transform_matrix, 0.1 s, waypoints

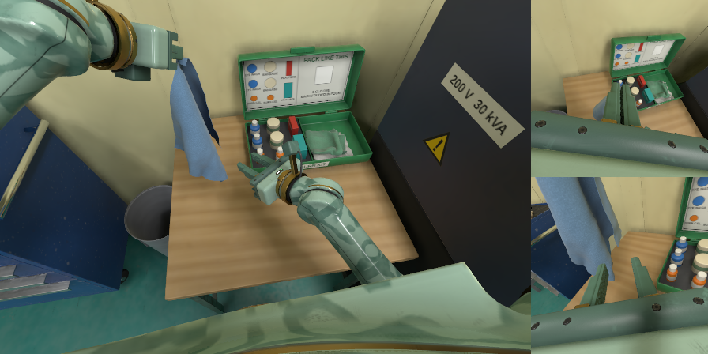R 452 -46 230, 80 52 -31, 54 -84 -2, 35. L 533 60 464, 73 -40 -56, -48 -88 0, 2. Base. Head -11 56. Camera 104 -14 687, 55 -11 -83, -20 -98 0
right matrix: 0.274 0.540 0.796 0.452 0.150 -0.841 0.519 -0.046 0.950 -0.023 -0.312 0.230; gripper: 0.035
left matrix: 0.485 -0.481 0.730 0.533 -0.271 -0.877 -0.397 0.060 0.831 -0.005 -0.556 0.464; gripper: 0.002
base: 0.000 0.000 0.000
head: -0.199 0.980

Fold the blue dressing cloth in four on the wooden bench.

right matrix: 0.249 0.605 0.756 0.466 0.165 -0.796 0.582 -0.039 0.954 -0.021 -0.298 0.226
left gripper: 0.004
base: 0.000 0.000 0.001
head: -0.182 0.978
